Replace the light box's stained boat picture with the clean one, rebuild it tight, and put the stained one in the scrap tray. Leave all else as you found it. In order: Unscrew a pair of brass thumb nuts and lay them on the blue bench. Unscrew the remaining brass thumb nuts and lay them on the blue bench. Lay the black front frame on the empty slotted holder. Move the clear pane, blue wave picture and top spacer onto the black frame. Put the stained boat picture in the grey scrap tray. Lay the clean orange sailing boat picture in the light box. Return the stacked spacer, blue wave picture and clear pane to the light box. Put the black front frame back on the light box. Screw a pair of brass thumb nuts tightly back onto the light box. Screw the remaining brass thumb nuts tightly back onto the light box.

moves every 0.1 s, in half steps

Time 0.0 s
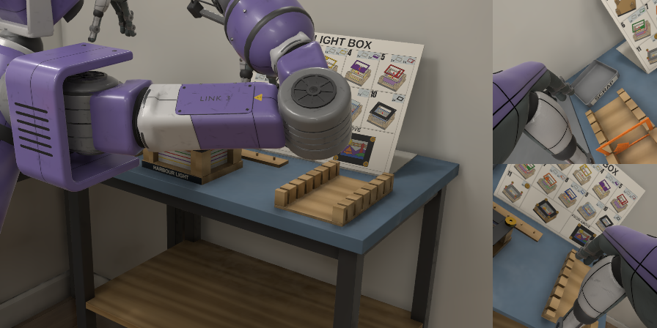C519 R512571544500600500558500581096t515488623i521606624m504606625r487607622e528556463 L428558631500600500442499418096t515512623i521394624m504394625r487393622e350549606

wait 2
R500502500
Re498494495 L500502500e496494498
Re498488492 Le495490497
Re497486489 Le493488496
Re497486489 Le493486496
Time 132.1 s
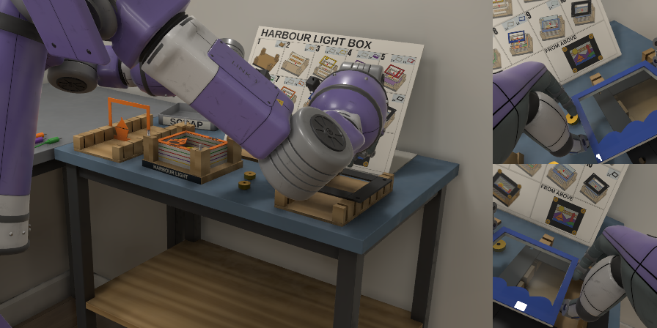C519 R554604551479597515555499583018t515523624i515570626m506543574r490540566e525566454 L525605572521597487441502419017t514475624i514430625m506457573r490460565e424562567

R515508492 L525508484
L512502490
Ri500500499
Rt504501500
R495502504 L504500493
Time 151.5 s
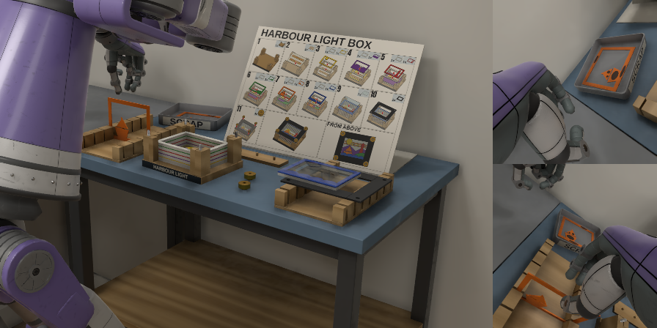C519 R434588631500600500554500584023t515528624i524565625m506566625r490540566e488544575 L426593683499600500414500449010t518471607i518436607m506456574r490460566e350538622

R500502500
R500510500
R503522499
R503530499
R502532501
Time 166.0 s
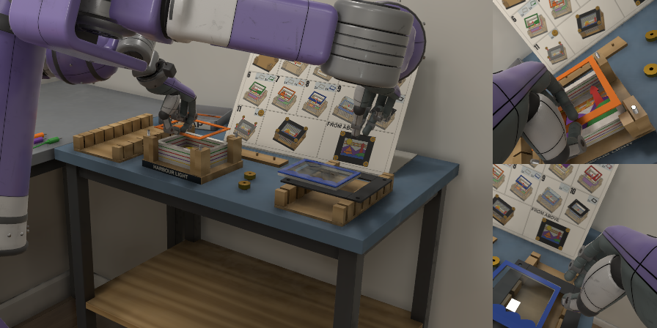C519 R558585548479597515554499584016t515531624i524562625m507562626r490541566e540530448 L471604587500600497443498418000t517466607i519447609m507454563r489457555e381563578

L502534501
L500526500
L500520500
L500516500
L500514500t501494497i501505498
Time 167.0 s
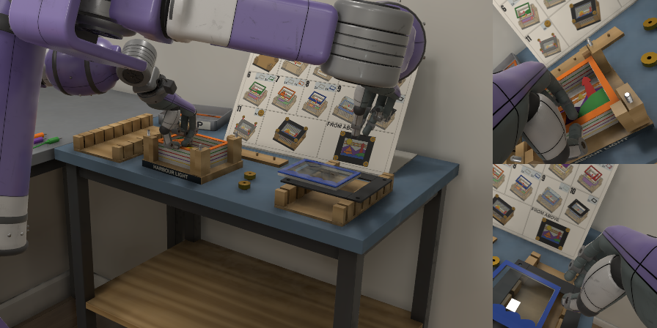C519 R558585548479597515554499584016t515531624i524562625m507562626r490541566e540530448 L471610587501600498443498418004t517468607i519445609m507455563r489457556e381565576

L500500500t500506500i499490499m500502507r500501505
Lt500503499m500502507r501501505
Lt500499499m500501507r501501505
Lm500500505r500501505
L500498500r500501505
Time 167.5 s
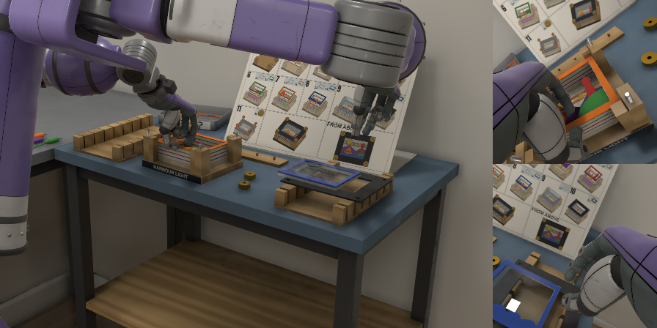C519 R558585548479597515554499584016t515531624i524562625m507562626r490541566e540530448 L471610587501600498444498417010t517471606i518436608m507457573r490459564e381565576

L500488500r500501503
L500474500m500500501
L500452500
L500434500
L500436500
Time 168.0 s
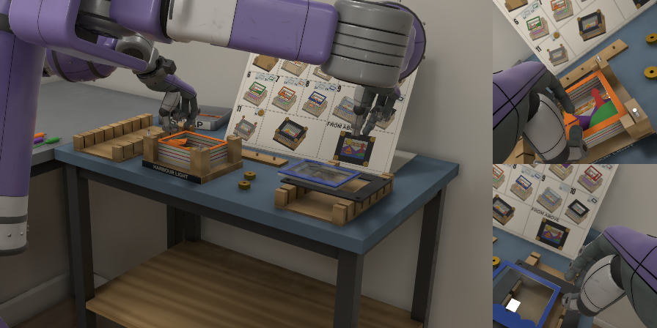C519 R558585548479597515554499584016t515531624i524562625m507562626r490541566e540530448 L471599587501600498444499417009t517470606i518436608m507457574r490460566e381563578

L500454500
L500476500
hold
hold
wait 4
L501502503
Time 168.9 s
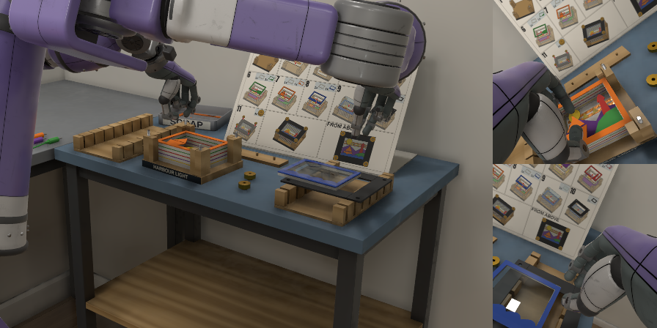C519 R558585548479597515554499584016t515531624i524562625m507562626r490541566e540530448 L471595587501600498444498417009t517470606i518436608m507457574r490460566e383561580

hold
L500500500
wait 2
Lt501503505i499496506
Lt501514514i497483515
Lt501529518i497469516
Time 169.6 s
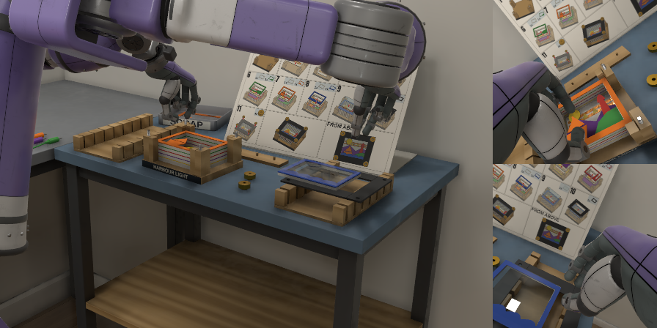C519 R558585548479597515554499584016t515531624i524562625m507562626r490541566e540530448 L471595587501600498444498417016t518474612i516430615m507457574r490460566e383561580

Lt501536512i499465509
Lt497528503
Li501490498
hold
hold
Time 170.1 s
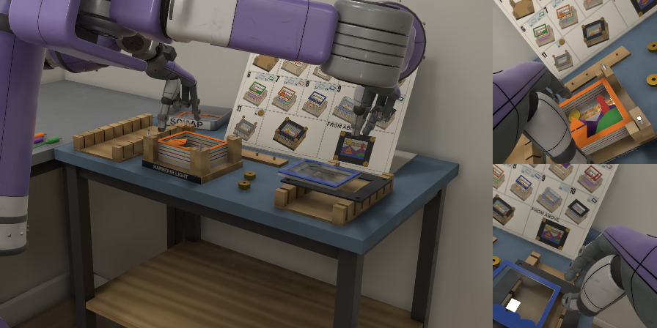C519 R558585548479597515554499584016t515531624i524562625m507562626r490541566e540530448 L471595587501600498444498417069t516511623i515398625m507457574r490460566e383561580

hold
Rt500499500i499501500m500500499 Lt500501500
Rt500492501i499510502m499496497
Rt500478503i498525503m498483479
Rt500465500i495536500m499483464
Rt500465497i492533496m499487458
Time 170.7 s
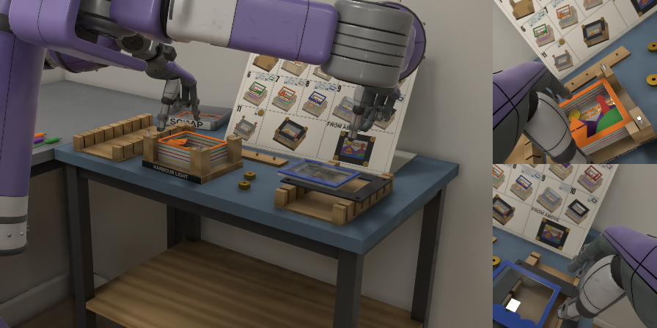C519 R558585548479597515554499584040t515511627i522586629m505547605r490541566e540530448 L471595587501600498444498417070t515513623i515399625m507457574r490460566e383561580

Rm500497471
Rm501500486
Rm501500494
hold
hold
hold
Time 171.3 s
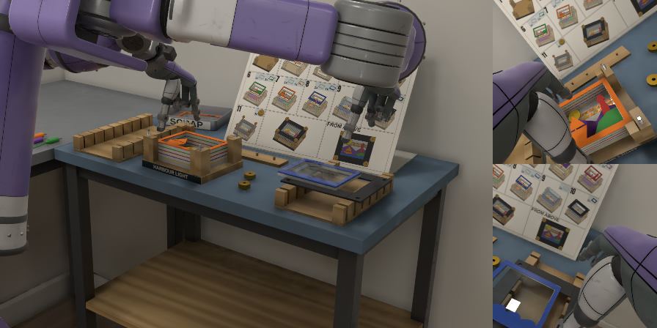C519 R558585548479597515554499584071t515488623i515606624m506543574r490541566e540530448 L471595587501600498444498417070t515512623i515399625m507457574r490460566e383561580

hold
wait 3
R500516500t501509501i500497501 L515498497499500497500t500490501i500503500
R500534500t501514502i500491502 L534494491498502495500t500485501i500509500e529498502
R503562499t500516501i499488502 L567486481495502493500t500484501i500510500e556500500
R504578500500502500500t500513500i500486500 L594482473494502490500t500486501e581504493
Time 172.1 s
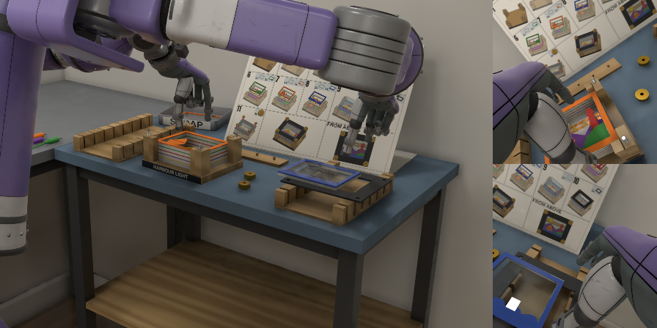C519 R558594548479597515554499584051t515503625i515595626m506543574r490541566e540532449 L481593584505600495443499418049t515497624i515409626m507457574r490460566e389561580

R504570500t500511500i500489500 L610488468493502487500t500486500i500507499e593506483
R503546499t500512500i500490500 L617498467494502486500t500487500i500511500e593506474
R500522500t500515500i500488500 L617516467494502486500t500489500i500512500e589508465
Ri500489500 L615532466494502486500t500490500i500512500e582512460
Rt500509500i500489500 L607542469494502486500t500492500i500512500e575512456
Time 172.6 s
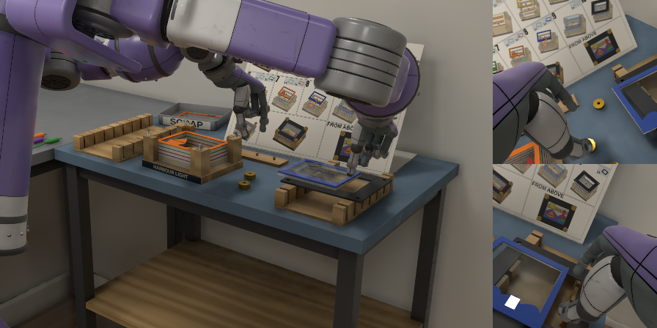C519 R558603548479597515554499584024t515521624i515577626m506543574r490541566e539536451 L512596575516598489441500419024t515479624i515424626m507457574r490460566e413562572

Rt500503500i500492500 L594544473495502488500t500499500i500505500e564510457
R500498500t500503499i500494499m500500499 L569536480497502489500t500498499i500505499m500500499r500500499e546506465
Rt500499500i500498500m500501500 L545526488t499500500i500502500m499500500r500500501
Rt500501500i500498500 L521512495t500497500i500504500
Rt501508498i501491498m500500499r500500499 Lt500497500m500500501r500500501
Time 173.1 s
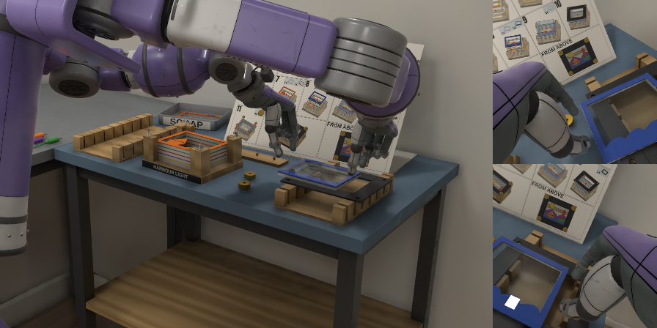C519 R558603548479597515554499584018t515524624i515570625m506544574r490541566e539536451 L525603571521597486440502420017t515476624i516431625m506457574r490460566e424563564

Rt500501500i500498500m500500501r500500501
Rt500503499i500497499m500499500r500499500 Lt500493499i500507499m500500498r500500498
Rt500508498i501492498m500500498r500500498 Lt500501500i500501500m500499500r500500499
Rt499500500i500499500m500501500r500499500 Lt500496499i500505499m500500499r500500499
Rt500506499i500493499m500500499r500500499 Lt500502501i500497501m500500501r500500501
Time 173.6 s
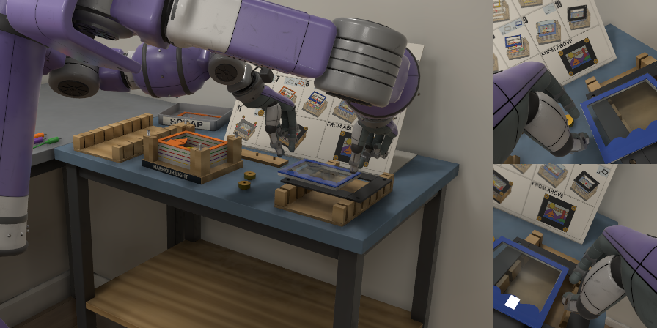C519 R558603548479597515554499584007t515531623i516563624m506544573r490540565e539536451 L525603571522597486440502420011t515472624i516436625m506457573r490460565e424564564

R502500501t500494502i499506502m500500502r500500502 Li499498500m500500501
hold
hold
Li500499500
hold
R498504499t500497500i500503500 L502504501t500502500i500497500
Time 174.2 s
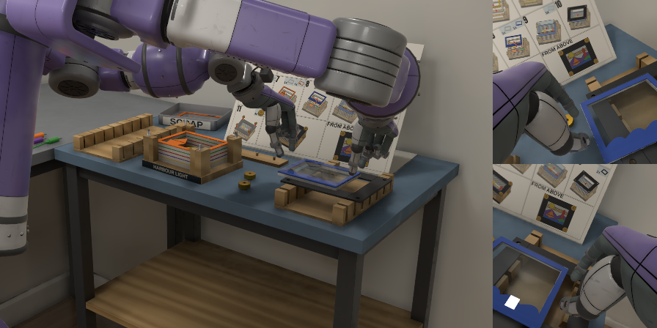C519 R559603549479597515554499584014t515526624i516567625m506543574r490540566e539536451 L525603571522597486440502420014t515474625i515433625m506456574r490460566e424564564

R496510498500502500500 L504512502498502499500
R494518499500504500500 L504520502498504499500
R494526499500504500500 L502526501500504500500
R496528500 L502528501
R498526499 L502526501
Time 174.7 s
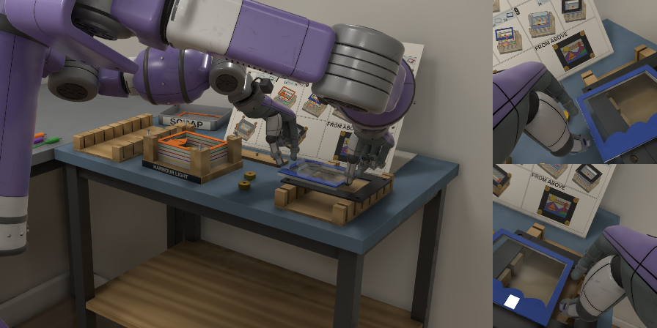C519 R557609548479597515556499583018t515524624i516570625m506543574r490540566e539538451 L526609571521597485439502421017t515476625i515430625m506456574r490460566e424565563

R499520502 L501518498
R496510503 L505508496
R493502505 L507502495
R490500506 L508500493
R493496505 L507496495
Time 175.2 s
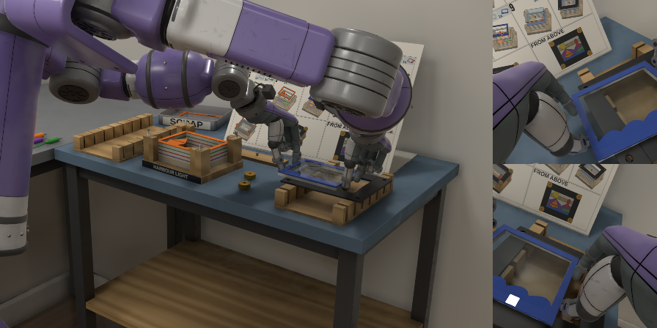C519 R556611549480597515557499582018t515524624i515570625m506543574r490540566e538540452 L527611570521597486439502421017t514476625i515430625m506456574r490460566e425566562

R494490503 L505490496
R495480504 L505480496
R495470504i500499500 L505470496
R483462511 L492462502
R462460521 L470460514t502501500e470492531
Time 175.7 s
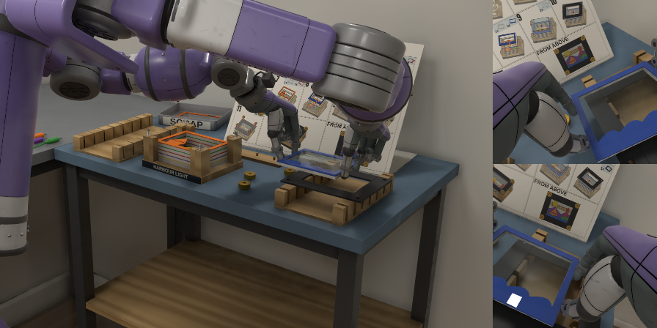C519 R555604550480597515557499582018t514524624i514570625m506543574r490540566e539538451 L525604571521597486439502421017t514476625i514430625m506456574r490460566e425564563

R439462533500500500500 L447462528i501500501e449494541
R420466544 L430466538e432498543
R410468550t502500500 L418468545e420498544
R406474550 L416474544498504499500i501500500
R406476550e496510550 L415476545
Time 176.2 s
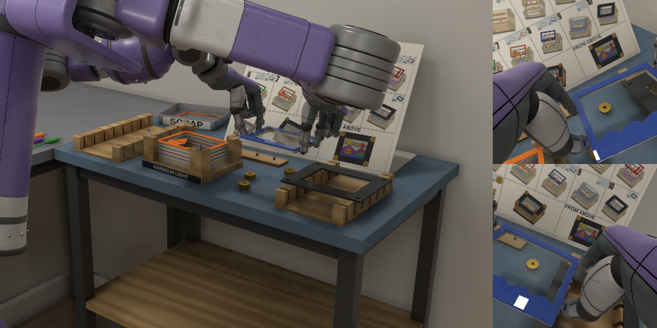C519 R534596561480597515557499582018t514524624i514570625m506543574r490540566e539539458 L506596583522597486438502421018t514476624i515430626m506456574r490460566e407563574

R406482550502500501500i501500500e493512555 L416482544t502500500
R405488551t502500500e490518562 L415488545
R403496550e484524569 L415496545
R400502551e478526572 L412502546t503501500
R406506550i502499500e473526572 L415506545500502500500
